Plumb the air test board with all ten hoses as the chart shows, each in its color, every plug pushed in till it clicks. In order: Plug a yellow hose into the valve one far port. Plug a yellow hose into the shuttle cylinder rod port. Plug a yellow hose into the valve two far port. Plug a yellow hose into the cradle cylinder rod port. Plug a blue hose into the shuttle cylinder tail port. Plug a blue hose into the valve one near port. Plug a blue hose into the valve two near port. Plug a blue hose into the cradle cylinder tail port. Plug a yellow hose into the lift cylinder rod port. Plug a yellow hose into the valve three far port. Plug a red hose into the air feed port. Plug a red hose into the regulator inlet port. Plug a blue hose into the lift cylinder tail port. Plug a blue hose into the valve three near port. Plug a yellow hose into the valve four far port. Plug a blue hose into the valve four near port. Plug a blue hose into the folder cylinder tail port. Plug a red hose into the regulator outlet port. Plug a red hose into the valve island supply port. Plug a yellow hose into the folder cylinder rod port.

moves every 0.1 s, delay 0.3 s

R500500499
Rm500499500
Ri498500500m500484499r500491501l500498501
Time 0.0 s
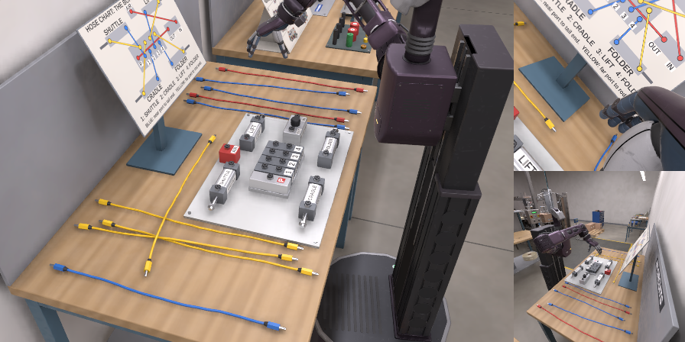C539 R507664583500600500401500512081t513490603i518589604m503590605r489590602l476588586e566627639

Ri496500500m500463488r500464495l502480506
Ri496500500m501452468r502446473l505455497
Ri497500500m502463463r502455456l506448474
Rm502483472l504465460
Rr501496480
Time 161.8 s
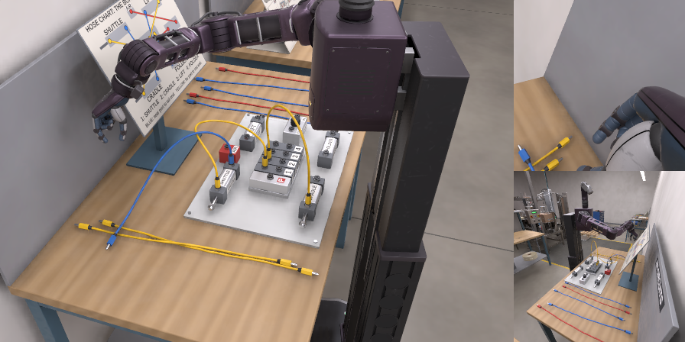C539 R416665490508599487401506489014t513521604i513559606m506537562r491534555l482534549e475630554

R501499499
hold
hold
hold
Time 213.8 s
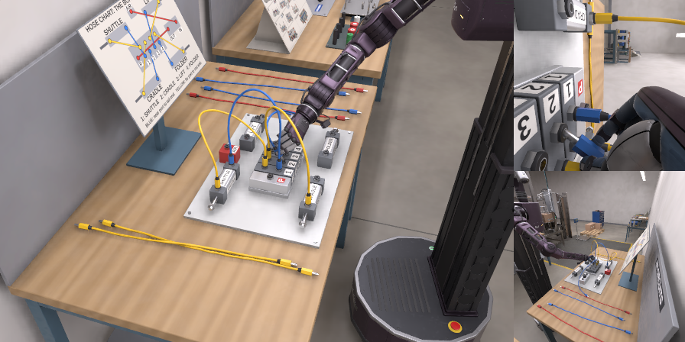C539 R515718540426568494496487401002t512530604i513551605m506538553r492537546l482536542e589655603

R510499497t503521492i504479491
R511500497t504523490i504476489
R509501497t506526488i505474486
Rt507528486i506471484
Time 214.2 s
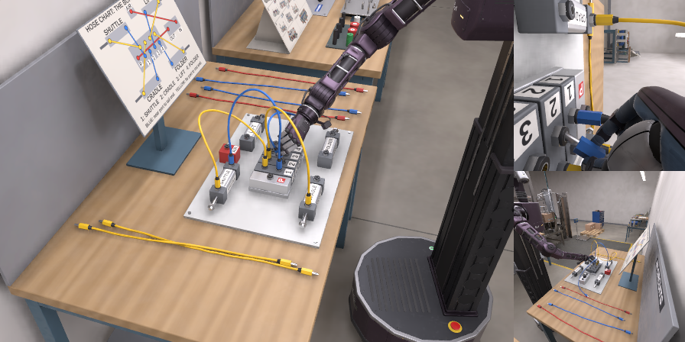C539 R516718539426567494496486401002t510530604i513551605m506538553r492537546l482536542e590657604

Rt507529485
hold
Rt507530485
hold
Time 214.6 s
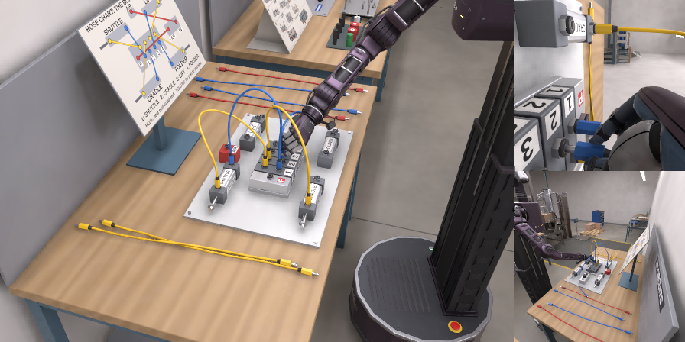C539 R518718538426567494496487401001t509531604i514550605m506538553r492537546l482536542e592658605

R502500500
R502502501
R503505503
R503509503
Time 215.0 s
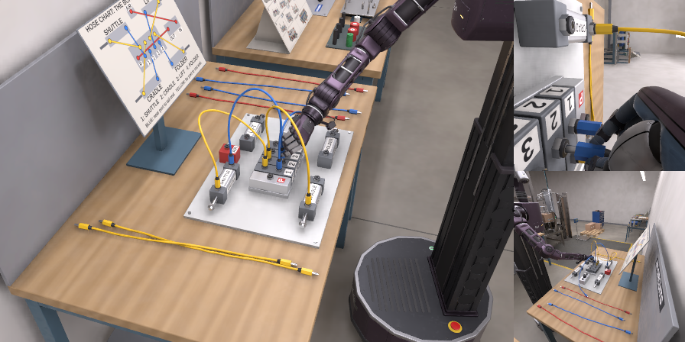C539 R518718538426567494496487401000t509531604i513550605m506538553r492537546l482536542e592658605

R503512503
R501512502
R501514502
R501513502
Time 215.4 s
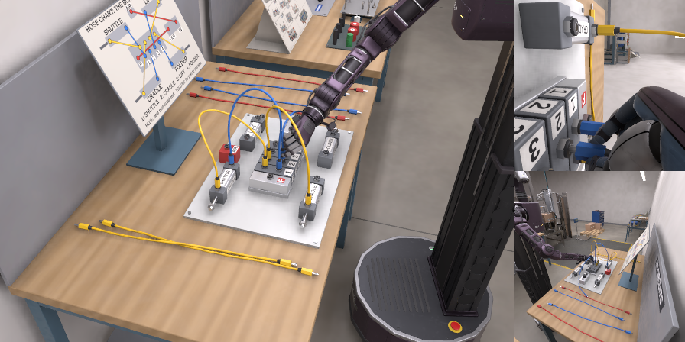C539 R519719539426567493496486401000t508532603i513551605m506538553r492537546l482536542e593659604

hold
hold
hold
hold
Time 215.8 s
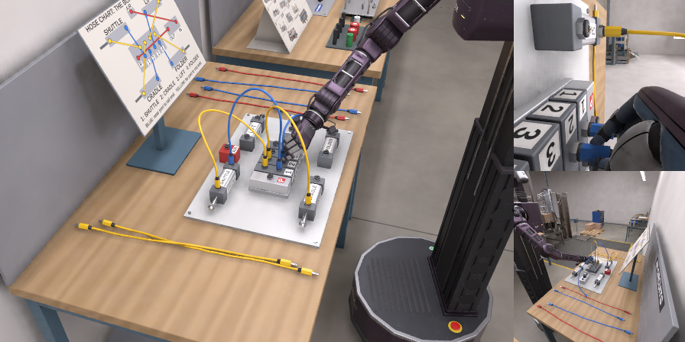C539 R519722539426567493496486401000t504533603i513551605m506538553r492537546l482536542e592658602

R500503501r500500501
R499500501t511520492i504478490m500500502l501499502
R499500500t509503499i501493497m499500504r500498505l501497503
Rt508492501i499504500m500498507r500496506l500499505
Rt508490501i499505500m500499507r500498506l500499506
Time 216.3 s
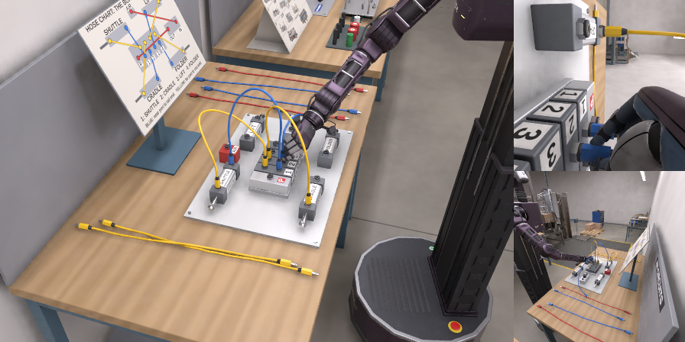C539 R519722538426567493496486401000t504533603i513551605m506538553r492537547l482536542e592659603

R501499500t506490501i499505500l500499505
R504496500t502494501i500504501r500501503l500499504
R507492500t500499501i500501501m499500502r500500502l500500503
R511487500t499501500i500499500
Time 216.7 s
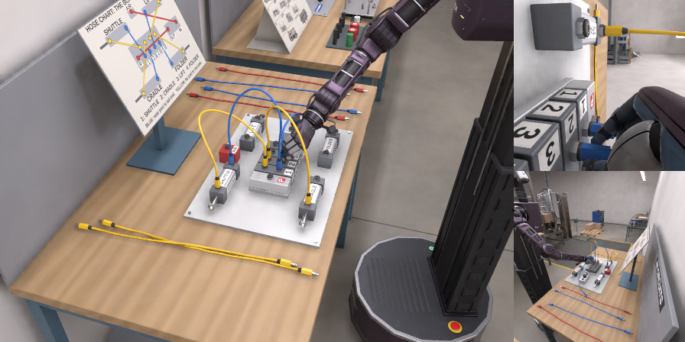C539 R519722539426568494496487401008t513525604i513555605m506536560r492534553l482533548e592659603

R513481499l501500500
R516474498500500499500l500500499
R519467497499500497500
R519458496498500492500l500500499
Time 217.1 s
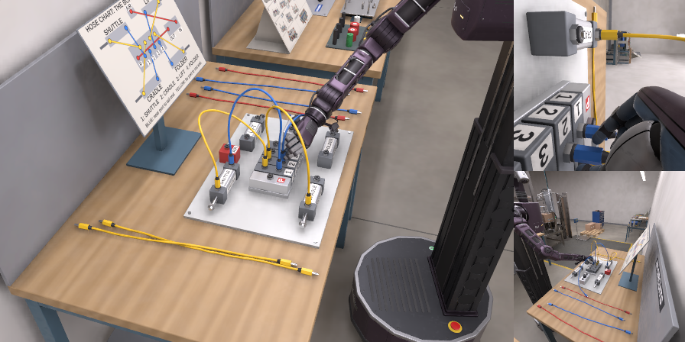C539 R522718539427568494496487401012t513522605i513557606m505536562r492534556l482533552e597662608

R517451496498500487500
R512445496497500484500
R507443497497500482500e478479512
R500441499497500482500
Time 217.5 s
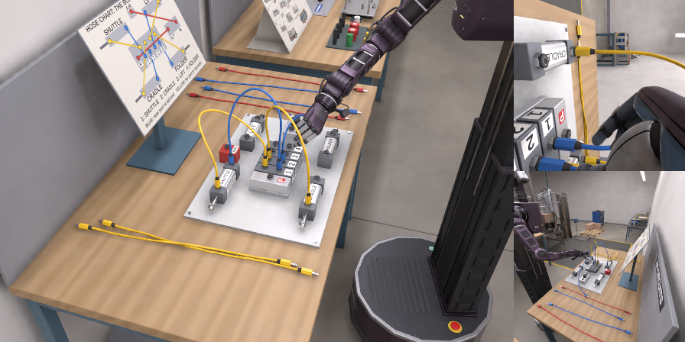C539 R529703538432573493495485401011t513522604i513556605m505536563r492534556l482533550e599661617

R495442499497500482500
R490441500497500482500
R488443500497499482500
R487448500497500484500
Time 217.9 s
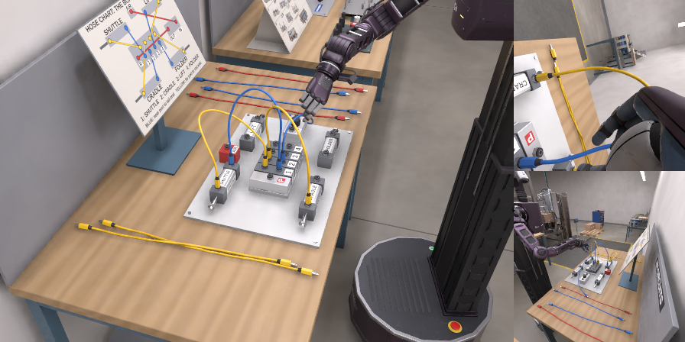C539 R532681538450586490491483402011t513522604i513556605m505536563r492534556l482533550e589652620

R489458500497500487500
R494475499498500492500
R498490499
hold
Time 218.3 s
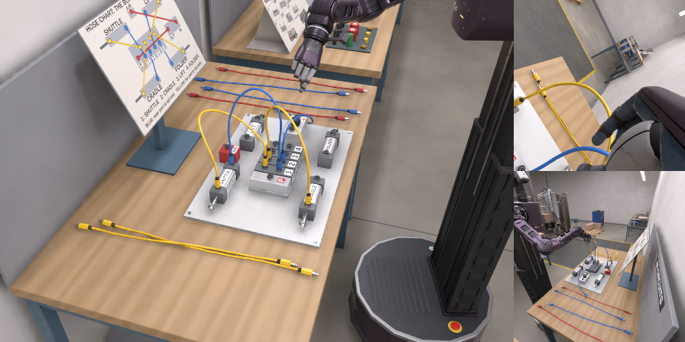C539 R528660538472595486487482403011t513522604i513556605m505536563r492534556l482533550e578639619

hold
B500500501
B499497508
B499491521
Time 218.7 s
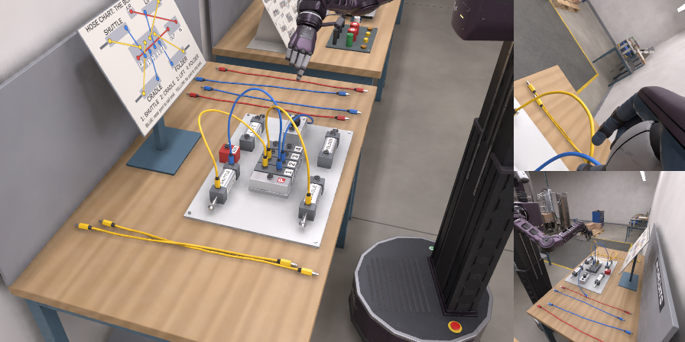C539 R527656539476596485486481403011t513522604i513556605m505536563r492534556l482533550e577637618

B498484535
B497479548
B496475560
B496471569
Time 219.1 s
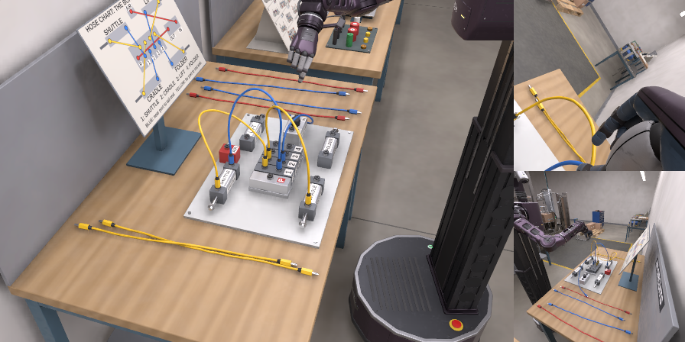C539 R529656534477596483491481402011t513522604i513556605m505536563r492534556l482533550e574637617

B496469572
B496468574
B496469573
B496472566
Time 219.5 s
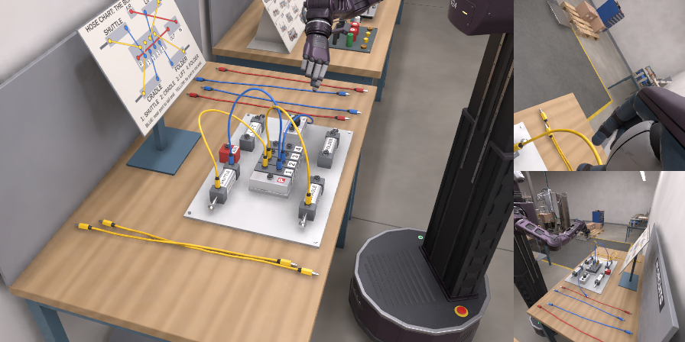C539 R538656522481596479510481402011t513522604i513556605m505536563r492534556l482533550e566637611

B497475559
B497479547
B498485534
B499492520
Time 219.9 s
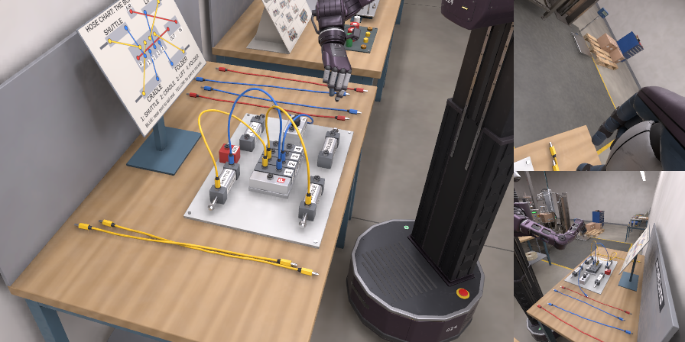C539 R549656511485596476530481406011t513522604i513556605m505536563r492534556l482533550e559637604

hold
hold
hold
hold
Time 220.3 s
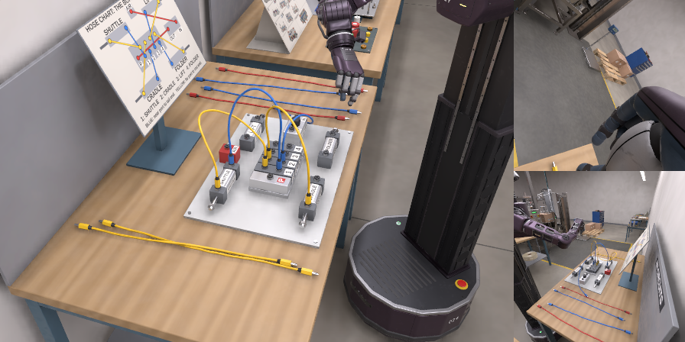C539 R553656508487596475536481409011t513522604i513556605m505536563r492534556l482533550e557637601

hold
R501501500
R502508499e500508500
R502517499e500517500
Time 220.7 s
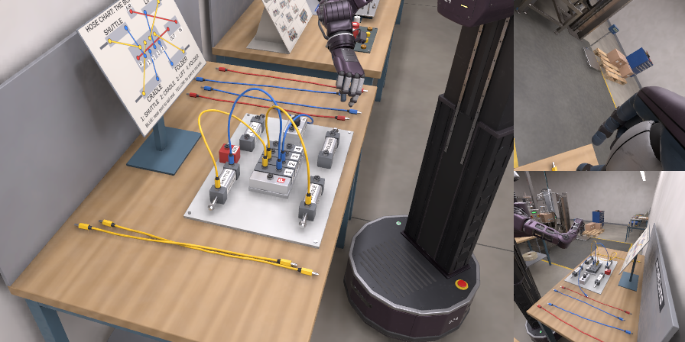C539 R553656508487596475536481409011t513522604i513556605m505536563r492534556l482533550e557637602

R502523499e500523500
R501524500e500524500
R501522500e500523500
R502515500e499517500
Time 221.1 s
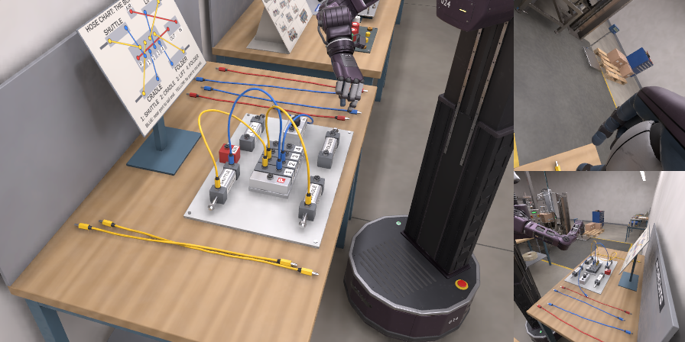C539 R553662508487596475536481409011t513522604i513556605m505536563r492534556l482533550e557643602

hold
R502500499
hold
hold
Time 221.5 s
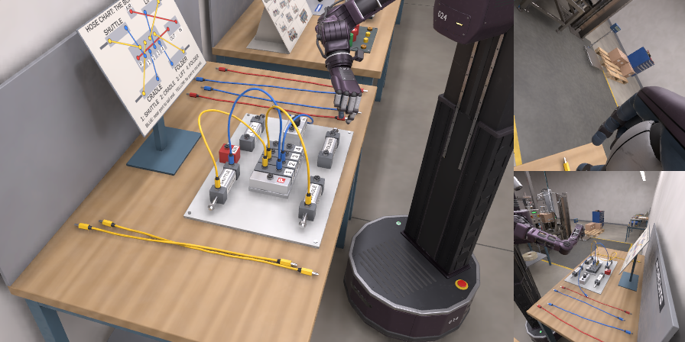C539 R553668508487596475536481409011t513522604i513556605m505536563r492534556l482533550e557650602

hold
R498505509501497504500t500498500i500502500
R495509519503493508500
R491512531505490511500
R489512539506487513500
